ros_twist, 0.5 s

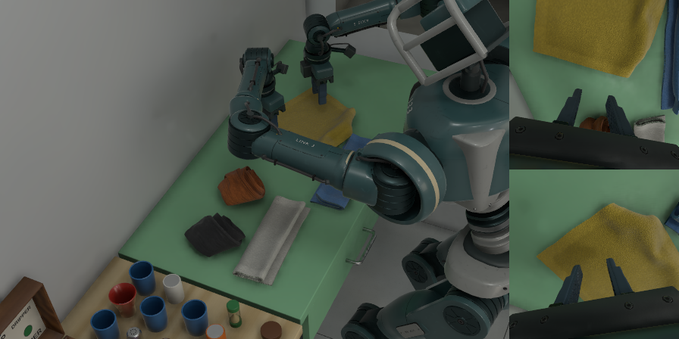R 535 -158 843, 0 0 -100, -83 55 0, 40. L 532 58 877, -2 -2 -100, -99 17 1, 40. Base. Camera -533 1157 2174, 52 -51 -68, -75 -66 -8

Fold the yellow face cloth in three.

right_twist: {linear: {x: 0.017, y: -0.082, z: -0.017}, angular: {x: 0.01, y: 0.00, z: 0.49}}
right_gripper: {position: 0.040}
left_twist: {linear: {x: 0.073, y: -0.085, z: -0.061}, angular: {x: 0.03, y: -0.02, z: -0.10}}
left_gripper: {position: 0.040}
cmd_vel: {linear: {x: 0.000, y: 0.000}, angular: {z: 0.000}}
